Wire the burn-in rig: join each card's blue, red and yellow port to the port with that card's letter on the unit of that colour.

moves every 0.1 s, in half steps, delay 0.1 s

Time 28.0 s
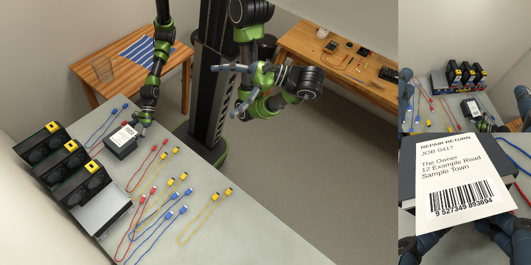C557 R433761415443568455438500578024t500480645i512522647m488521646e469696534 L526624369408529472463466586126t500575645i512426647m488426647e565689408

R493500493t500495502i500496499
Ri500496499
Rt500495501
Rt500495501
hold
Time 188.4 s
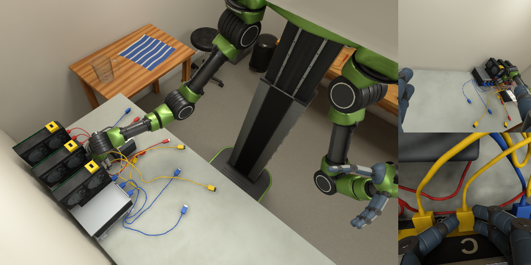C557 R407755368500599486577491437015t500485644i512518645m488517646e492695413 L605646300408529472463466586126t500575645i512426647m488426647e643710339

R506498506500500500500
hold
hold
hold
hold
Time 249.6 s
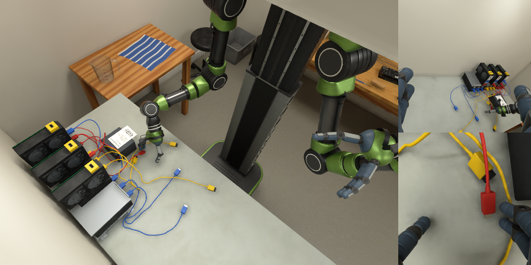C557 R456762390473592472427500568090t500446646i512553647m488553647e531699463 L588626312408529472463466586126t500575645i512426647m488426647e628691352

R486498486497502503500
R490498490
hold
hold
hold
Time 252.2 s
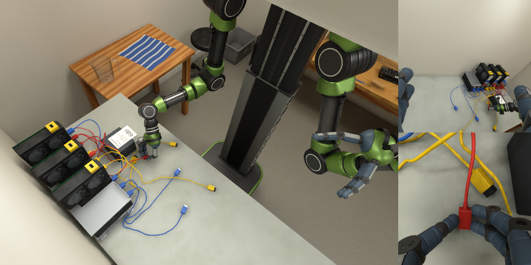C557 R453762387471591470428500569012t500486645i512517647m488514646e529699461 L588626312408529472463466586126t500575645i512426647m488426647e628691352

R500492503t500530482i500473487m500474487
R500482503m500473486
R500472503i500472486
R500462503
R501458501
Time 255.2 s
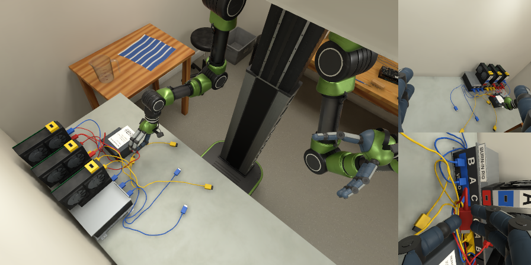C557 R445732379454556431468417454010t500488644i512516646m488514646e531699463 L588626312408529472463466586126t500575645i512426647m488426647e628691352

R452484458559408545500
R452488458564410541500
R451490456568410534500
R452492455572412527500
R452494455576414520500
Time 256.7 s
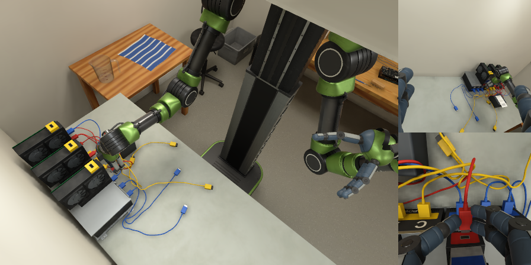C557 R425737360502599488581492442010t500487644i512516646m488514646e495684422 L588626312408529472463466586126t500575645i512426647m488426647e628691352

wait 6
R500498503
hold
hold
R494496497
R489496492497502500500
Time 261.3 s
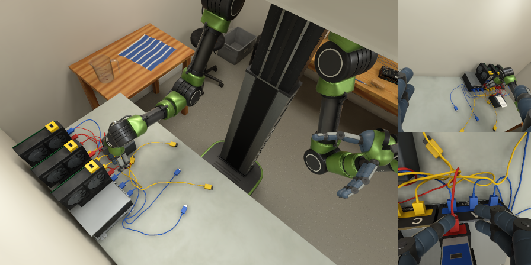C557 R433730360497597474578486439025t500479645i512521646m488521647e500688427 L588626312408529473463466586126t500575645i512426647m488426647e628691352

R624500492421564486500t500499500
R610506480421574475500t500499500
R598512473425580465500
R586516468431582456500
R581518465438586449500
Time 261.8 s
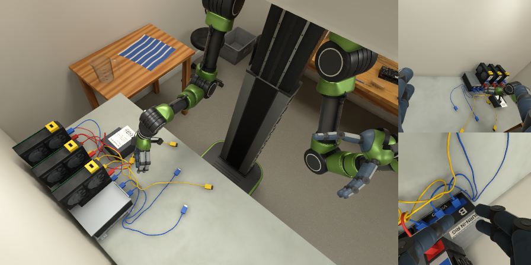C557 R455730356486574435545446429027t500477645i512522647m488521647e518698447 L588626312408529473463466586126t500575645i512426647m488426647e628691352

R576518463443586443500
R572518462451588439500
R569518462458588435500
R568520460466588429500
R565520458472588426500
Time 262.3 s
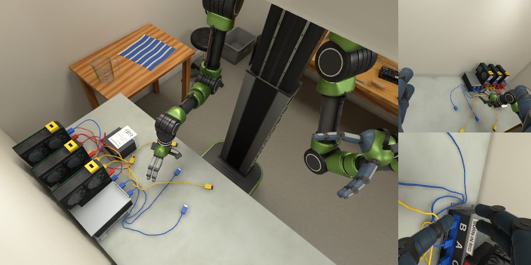C557 R470733347467557425474418449027t500477645i512522647m488521647e525699454 L588626312408529472463466586126t500575645i512426647m488426647e628691352

R564520456480588424500
R564522456487586422500
R564522456494586421500
R564526453501584419500
R564530451511582418500
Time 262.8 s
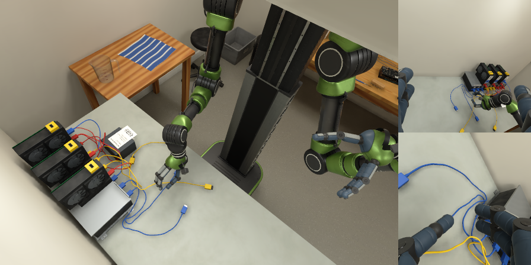C557 R480737339459568439423439483027t500477645i512522647m488521647e524699450 L588626312408529472463466586126t500575645i512426647m488426647e628691352

R564534451520580418500
R564544448531576418500
R561552448542572421500
R555562448552560431500
R550566451561548439500
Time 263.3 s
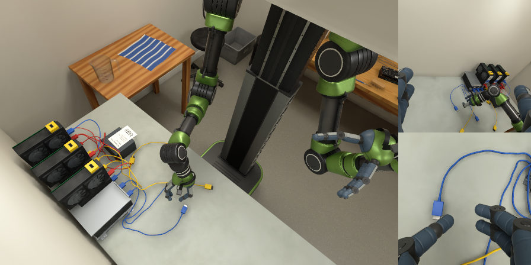C557 R493746329478593471404485524027t500477645i512522647m488521647e518695434 L588626312408529472463466586126t500575645i512426647m488426647e628691352

R541560459558534453500
R531546469550522465500
R521530484535512479500
hold
hold
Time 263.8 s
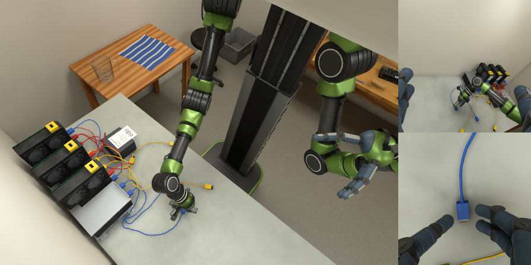C557 R500756322502600507408499540027t500477645i512522647m488521647e510679406 L588627312408529472463466586126t500575645i512426647m488426647e628691352

R501500504503500497500
hold
hold
hold
R499516501499500501500
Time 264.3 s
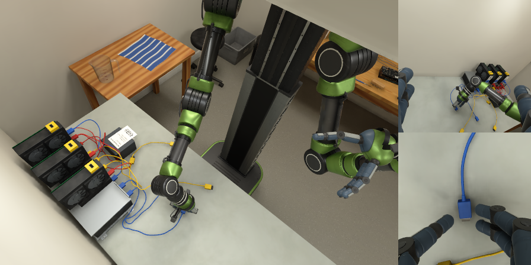C557 R500757323503600508408500540027t500477645i512522647m488521647e509678404 L588626312408529472463466586126t500575645i512426647m488426647e628691352

R497532503497502500500
R499544504
R499542504
R500528503
R500514503499500501500
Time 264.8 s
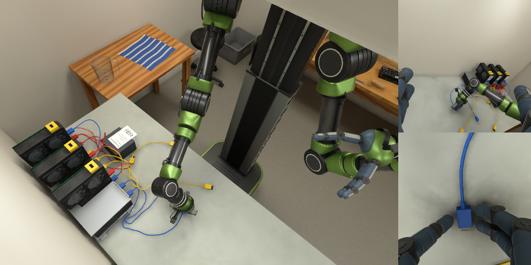C557 R500763323504600507409500541027t500477645i512521647m488521647e508676402 L588626312408529472463466586126t500575645i512426647m488426647e628691352

hold
Rt500504500i500496500m500496500
R501504504m500495500
Rt500504500i500496500m500495500
Rt500504500i500496500m500495500
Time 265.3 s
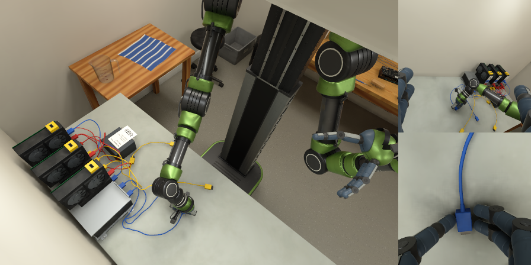C557 R500763322502600506409500541020t500481645i512519646m488517647e508676402 L588626312408529472463466586126t500575645i512426647m488426647e628691352

Rt500504500i500496500m500496500
Rt500502501m500499500
Rt500501500i500501500m500499499
Rt500513495i500491497m500488496
Rt500525487i500481492m500478490
Rt500532480i500474488m500472486
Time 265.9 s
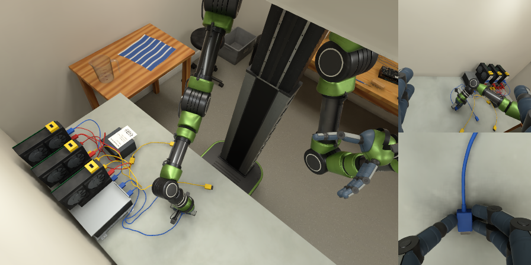C557 R500764322503600506409500541015t500484645i512517646m488515647e508676402 L588626312408529472463466586126t500575645i512426647m488426647e628691352

hold
R501494504i500474488m500472486
R501486507t500530483
R500474506
R501462504
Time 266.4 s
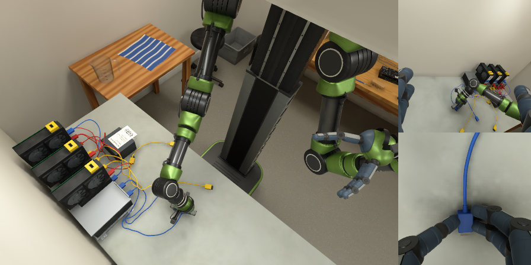C557 R500763322503600507409500541013t500486643i512517645m488515646e509677403 L588626312408529472463466586126t500575645i512426647m488426647e628691352

R500456503
R501458504
R500468503
R500480503
hold
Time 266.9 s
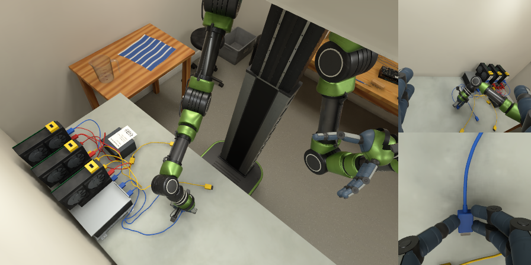C557 R500756323503600507409500541013t500486643i512517646m488515646e510679406 L588626312408529472463466586126t500575645i512426647m488426647e628691352

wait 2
Rt500529483i500473487m500471485
R499496504
R496486507494492506500
R492470514486482514500
R483442525475466528500
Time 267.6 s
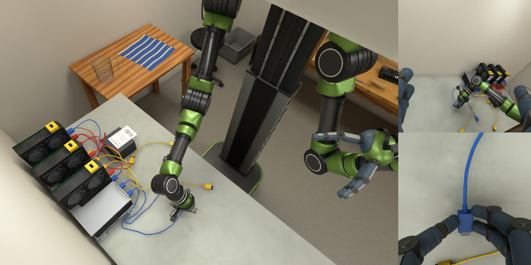C557 R500755323502600506408499539013t500486643i512517645m488515646e510681408 L588626312408529472463466586126t500575645i512426647m488426647e628691352

R475416537463450542500
R462398552456436552500
R450392566456426558500
R438398579460418562500
R425410589466414565500
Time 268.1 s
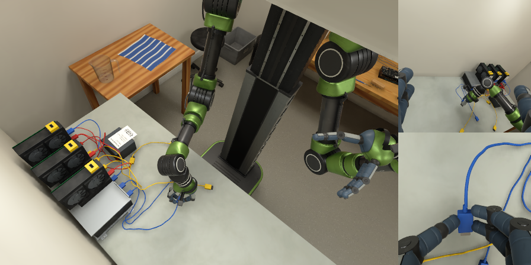C557 R494741328479596481403481512013t500486643i512517645m488515646e516690423 L588626312408529473463466586126t500575645i512426647m488426647e628691352

R414426598473412566500
R405438603480410565500
R400450609487408564500
R395458613493406564500
R392466616503404562500t500529484
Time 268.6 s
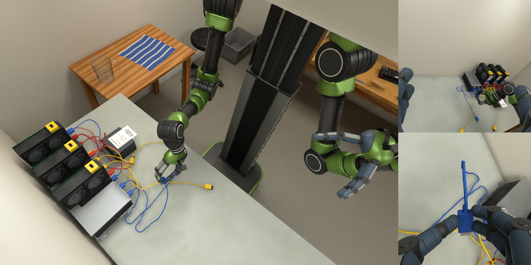C557 R476725347464575444429439464013t500486643i512517645m488515646e521698447 L588626312408529473463466586126t500575645i512426647m488426647e628691352

R390472616510404561500
R387478616520404559500
R384484616527404555500
R380490614535404552500
R374496612542406548500
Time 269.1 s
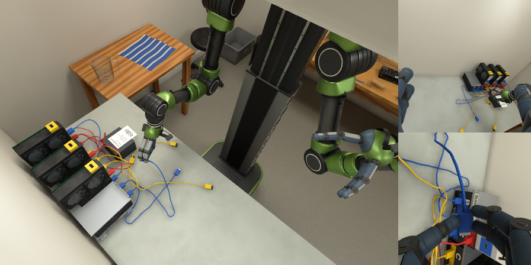C557 R455720367478568430490427432013t500486643i512517645m488515646e521699453 L588626312408529472463466586126t500575645i512426647m488426647e628691352

R366502600551408542500
R357506586558410538500
R346508564566412533500
R339510542572416527500
R339512523574424520500
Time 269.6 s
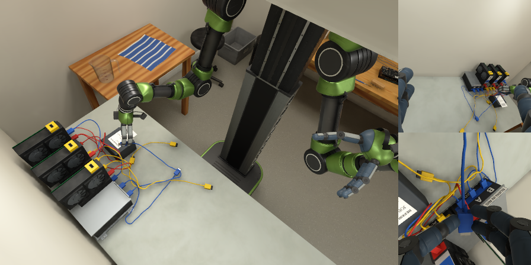C557 R433721383495583445546453425013t500486643i512517645m488515646e510697448 L588626313408529472463466586126t500575645i512426647m488426647e628691352

R347514506571432514500
R371514490558450510500
R401514477541466507500t500528485i500472486m500470484
R435512475524480504500
R460508477
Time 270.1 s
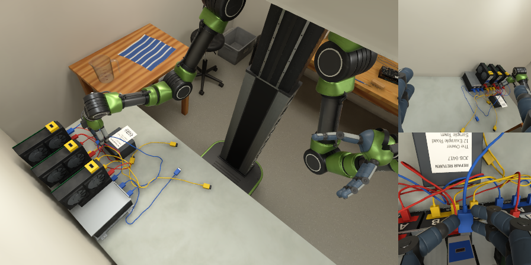C557 R407725385502598483578487438013t500486643i512516645m488515646e488685433 L588626312409530472463466586126t500575645i512426647m488426647e628691352

R480504486
R490502493
hold
hold
hold
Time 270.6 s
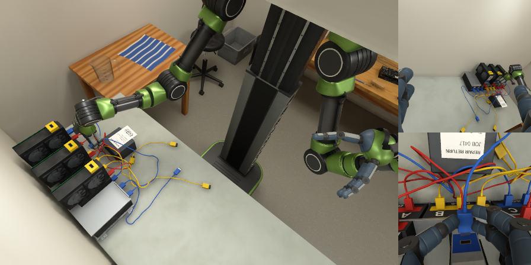C557 R401726382502599488581491441013t500485644i512516645m488515646e484681429 L588626313408529472463466586126t500575645i512426647m488426647e628691352

hold
R496496496497502500500
R492494492
R487494487
R486498486497502500500
R489502489
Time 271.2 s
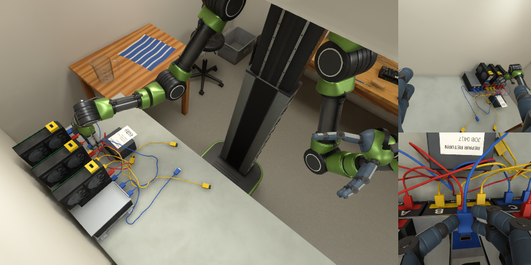C557 R400726380502599487580491441013t500485644i512516645m488515646e483680428 L588626313408529472463466586126t500575645i512426647m488426647e628691352

R492506492
R493506493
R489502489
R480498480499500501500
R473498470497500503500
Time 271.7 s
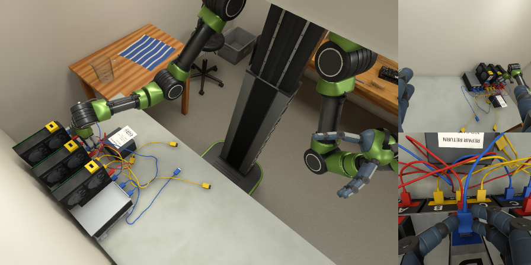C557 R399726379502599486580490440013t500485644i512516645m488515646e481679426 L588626313408529472463466586126t500575645i512426647m488426647e628691352

R470498470t500531481i500474488m500472486
R479498479
R493498496
R503498506499500501500
R504498507
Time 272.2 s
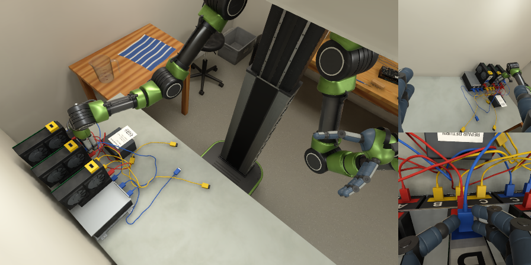C557 R397726377502599486580490440013t500486643i512517646m488515646e479677425 L589626313408529473463466587126t500575645i512426647m488426647e628691352

R503498506
R501498504500500500500
R503498503
hold
hold
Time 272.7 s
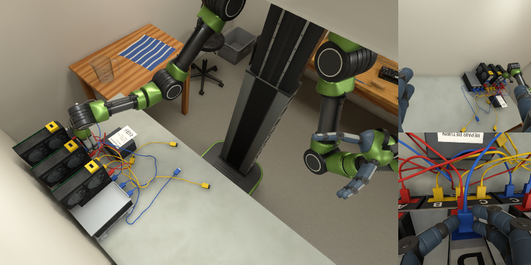C557 R398726377502599486580490440013t500486643i512517646m488515646e480678425 L588626312409529472463466586126t500575645i512426647m488426647e628691352

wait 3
R503498503
hold
hold
Rt500516492i500486495m500485494
Rt500499500i500499500m500499500
Rt500499500i500501500m500501500
Rt500498500i500503500m500503500
R501500504t500498500i500503500m500503500
hold
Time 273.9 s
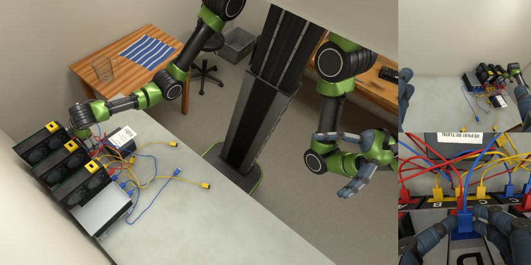C557 R398726377502599486580490440019t500482644i512519646m488518647e480678426 L588626312408529472463466586126t500575645i512426647m488426647e628691352

Ri500501500
Rt500499500m500503499
R503494503t500497501i500501500
R506486506m500503500
R513472516499502501500t500496501i500502500
R527456530494504503500t500497501i500502501
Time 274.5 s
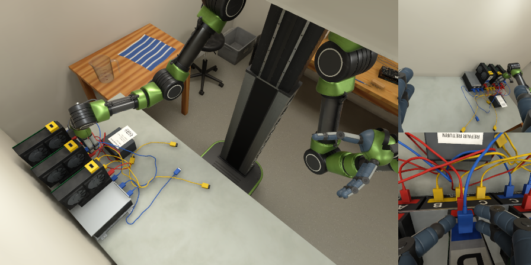C557 R398725378502599486580490440025t500479645i512521646m488522646e481678426 L588626312408529472463466586126t500575645i512426647m488426647e628691352

R541448541484514507500m500501500
R555452550467526516500
R566464552450544521500t500499500
R572480552434558524500
R578490550424568523500
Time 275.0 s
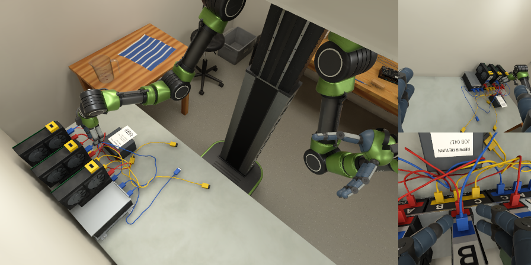C557 R405718384493596474573487433029t500477645i512523647m488523647e490687434 L588626312408529473463466586126t500575645i512426647m488426647e628691352

R581496547419576516500
R585500545418580508500
R588506542418582500500
R590512540418582491500
R593516534419584484500
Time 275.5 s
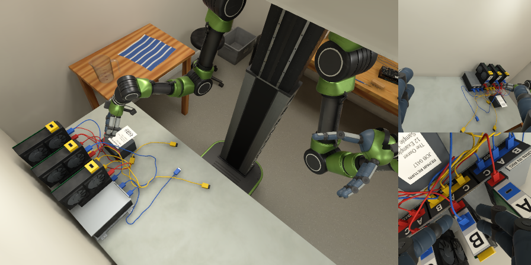C557 R419717391462571441539455420030t500476645i512523647m488523647e516698453 L588626313408529472463466586126t500575645i512426647m488426647e628691352

R595522533422584476500
R596526528425584470500
R595530527428584465500
R596532525429586460500
R595534524432586455500
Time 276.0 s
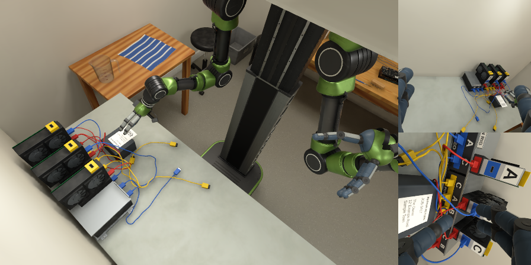C557 R436720396436547439491417445030t500476645i512523647m488523647e539699469 L588626312408529472463466586126t500575645i512426647m488426647e628691352

R596536523435586449500
R593538523439584445500
R591540520442584442500
R589542518446586441500
R585544517451586436500
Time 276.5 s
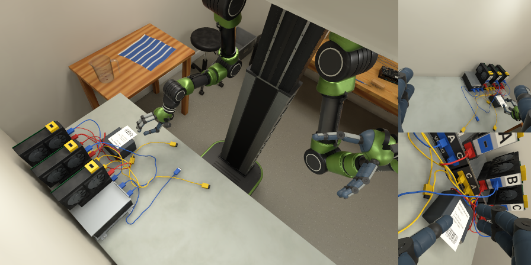C557 R454727400422549460447415500030t500476645i512523647m488523647e550695481 L588626312408529472463466586126t500575645i512426647m488426647e628691352

R582544517455586435500
R575546516458586432500
R569548516463588429500
R561550513466588429500
R554554511470590428500
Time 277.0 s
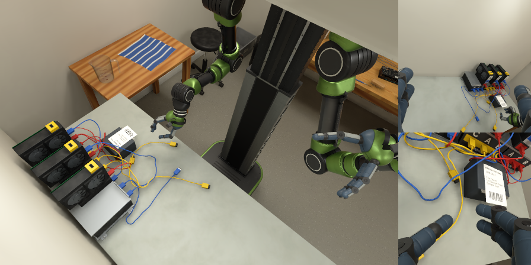C557 R470737404435575487436454561030t500476645i512523647m488523647e551693487 L588626312408529472463466586126t500575645i512426647m488426647e628691352

R547556510475590429500
R541558510477592429500
R534556509480592429500
R528556508483592429500
R525554508484588431500
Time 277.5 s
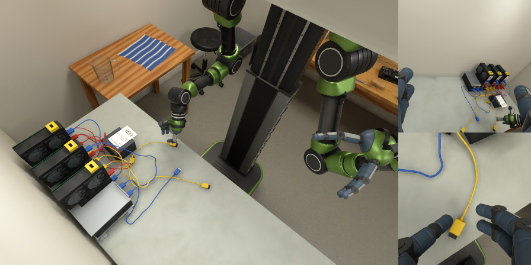C557 R479748406472596502471490595030t500476645i512523647m488523647e550694482 L588626312408529472463466586126t500575645i512426647m488426647e628691352

R521548507487578439500
R516538507490562453500
R511526506493542467500
hold
hold
